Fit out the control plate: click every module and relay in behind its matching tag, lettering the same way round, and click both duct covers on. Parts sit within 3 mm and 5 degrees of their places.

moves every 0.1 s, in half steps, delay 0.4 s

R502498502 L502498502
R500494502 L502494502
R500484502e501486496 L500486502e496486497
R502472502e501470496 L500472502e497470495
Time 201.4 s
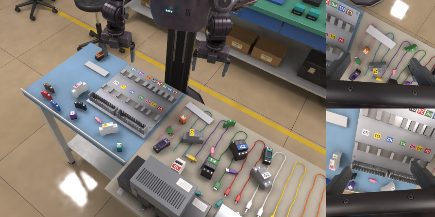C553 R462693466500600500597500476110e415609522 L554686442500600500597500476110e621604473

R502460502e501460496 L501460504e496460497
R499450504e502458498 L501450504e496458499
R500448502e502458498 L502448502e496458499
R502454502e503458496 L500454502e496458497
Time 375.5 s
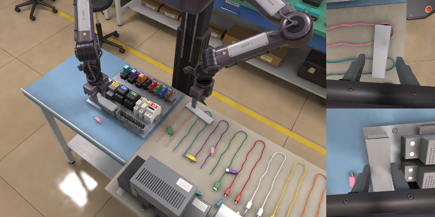C553 R437741446500600500557500582036e427635511 L551734441500600500570500571056e612622430

L499558504
L500554502
L500542502
L500526502
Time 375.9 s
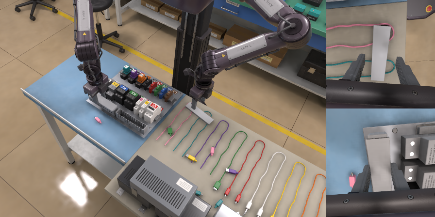C553 R437741446500600500557500582040e427635511 L551738441500600500571500571056e611623429

L500514502
hold
L499500504
L499498504500500502460
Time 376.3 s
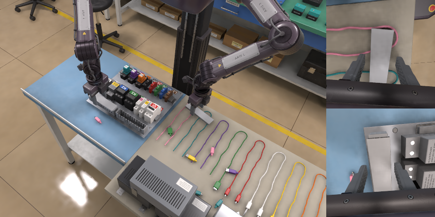C553 R437740446500600500557500582050e427635511 L551749441500600500571500570056e606629427

L500498502500500500460
L500498502500500500460
L498498502500500500460
L500498502500500500460
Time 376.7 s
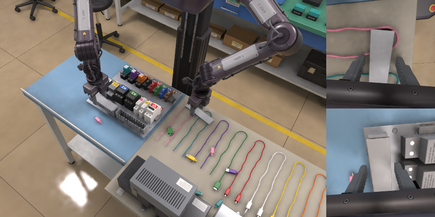C553 R437740446500600500557500582050e427635511 L551751441500600500571500570056e605630427

hold
R501496504 L500496502
R501486504 L499486504
R497474504500500500540 L499472504
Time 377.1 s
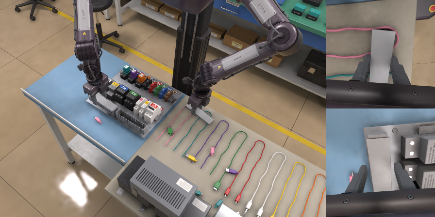C553 R437740446500600500557500582050e427635511 L551751441500600500571500570036e605630427

R486460512500500500540 L500450502
R471450526500500500540 L496430501
R447448540498500500540 L478416498500498500500
R431452552500500500540e459464550 L459414493500496500500e480468487
R431460550500500500540e468468545 L433426487498496498500e448478469
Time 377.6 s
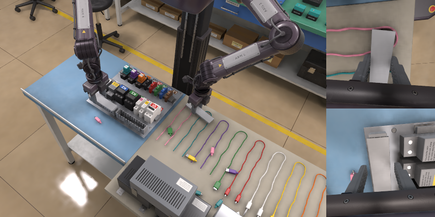C553 R437737446500600500557500582050e426633511 L551748441500600500571500570036e607628428

R443470541500500500531e475478539 L416444482500496498500e422486467
R461480528 L404462478500494500500
R479486519 L400474478500494500500
R492490511 L400486478500494500500
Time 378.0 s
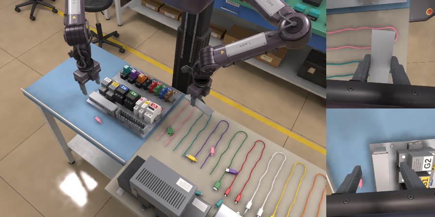C553 R427726454500600500557500582079e417626521 L546730440499600500570501571036e609621428

L400492478500494502500
R502498502 L398498479500494502500
L398500479498492500500
L398500477498494500500
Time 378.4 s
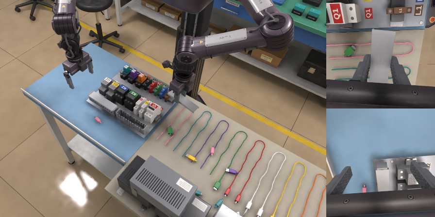C553 R417722460500600500557500582110e413623529 L526721435500600500567500574036e591619421

L398502477500494502500
L400510478500494502500
L406520479500494502500
L426532482498494502500
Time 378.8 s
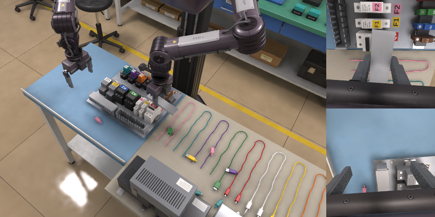C553 R417721461500600500557500582110e413622529 L503721430500600500563500578036e569621419

L450542486
L475540492
L492530497
L502516500
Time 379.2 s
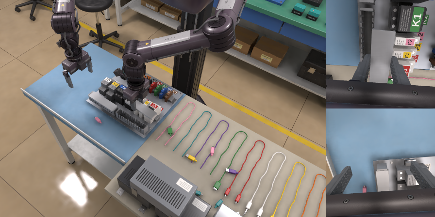C553 R417721461500600500557500582110e413622529 L480723425500600501559500581036e548624424

hold
hold
L504498501
hold
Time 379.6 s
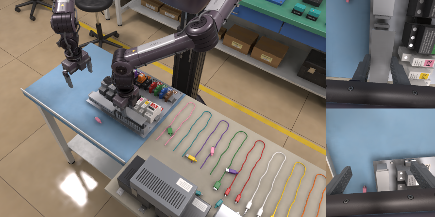C553 R416721461500600500557500582110e413622529 L472732423500600499558501581036e539629429

hold
R504498501 L506498499
R504498499 L509498497
R504498499 L506498499
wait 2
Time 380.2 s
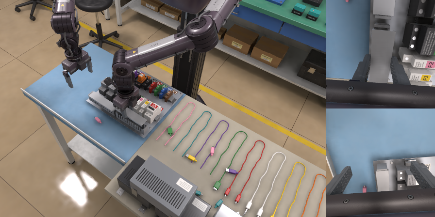C553 R417721461500600500557500582110e413622529 L472733423500600499558501581036e539629429

hold
L500506502
L498516502
L500520500
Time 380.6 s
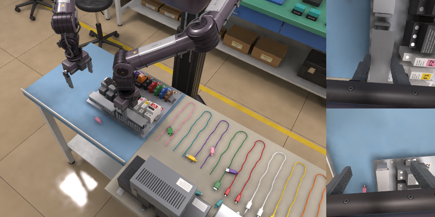C553 R417721461500600500557500582110e413622529 L473732422500600499558501581036e539629429

L502518500500500500500
L502518500
L504518503
L504518503
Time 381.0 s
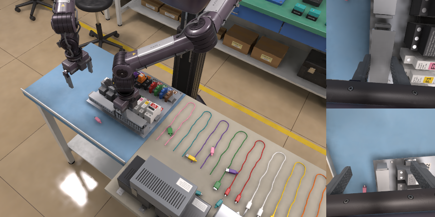C553 R417721461500600500557500582110e413622529 L472735422500600499558501581036e538630430

L502518500
L504520501
L504520501
L504526501
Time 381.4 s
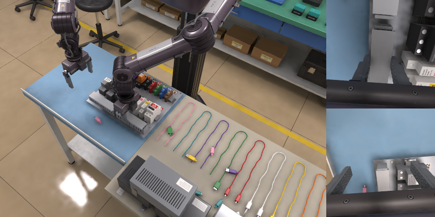C553 R417721461500600500557500582110e413622529 L472739422500600500558501582036e537633432

L504530501
hold
L504528501
L504518501
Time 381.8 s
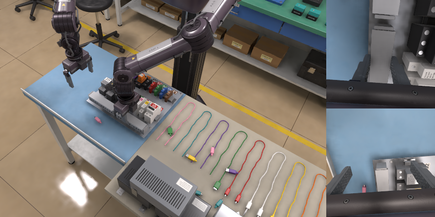C553 R417721461500600500557500582110e413622529 L472741422500600499558501581036e536634433

L504506503
L504500503
L504496503
hold
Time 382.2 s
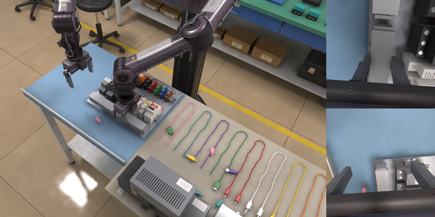C553 R417721461500600500557500582110e413623528 L472741422500600499558501581036e535634433

L502494502
hold
hold
L502494502500500500514
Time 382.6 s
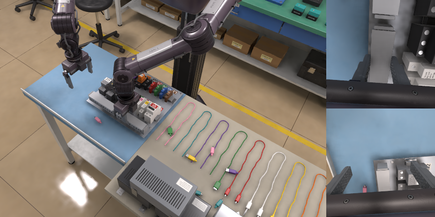C553 R417721460500600500557500582110e413623528 L472741422500600500558500581036e536634432

hold
hold
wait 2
L506500501
L506496499
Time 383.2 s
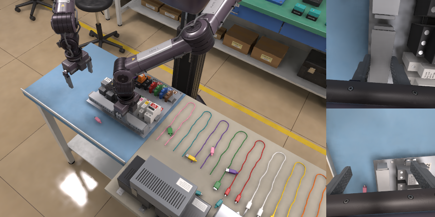C553 R417721460500600500557500582110e413622529 L472741422500600500558500581036e536634432

L504486501
L504468501500500500540
L508452501500500500540
L518436503500500500540
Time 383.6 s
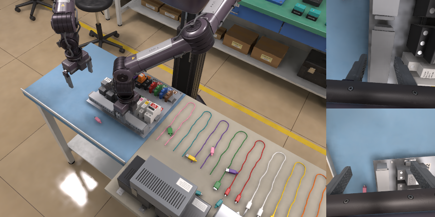C553 R417721461500600500557500582110e413622529 L472740422500600500558500581050e536634432

L532424503500500500540
L548422504502500500540
L560430506502500500540e559454471
L562440506500500500536e554446478
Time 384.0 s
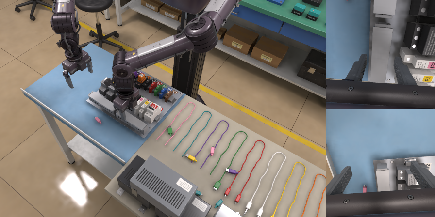C553 R417721461500600500557500582110e413622529 L473732422500600499558501581050e538630430

L556452507500500498500e543456487
L544464505
L530480505
L516486503
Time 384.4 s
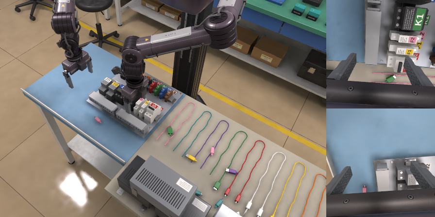C553 R417721461500600500557500582110e413623529 L483716423499600500558501581096e551620423

hold
hold
hold
hold
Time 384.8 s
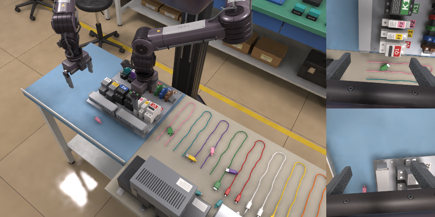C553 R417721461500600500557500582110e413623529 L491709424500600500558500581110e560613420

hold
L502500502
hold
hold
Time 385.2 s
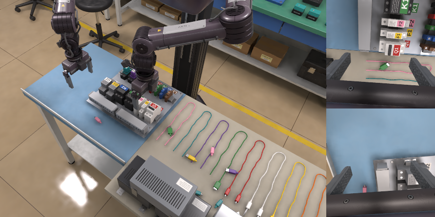C553 R417721461500600500557500582110e413623529 L491709424500600500558500581110e560612420

hold
hold
hold
hold
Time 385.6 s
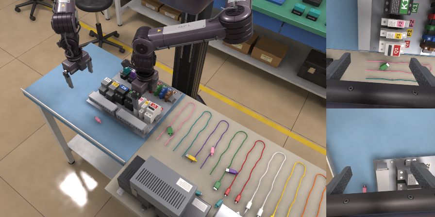C553 R417721461500600500557500582110e413623529 L491709424500600500558500581110e560613420

done
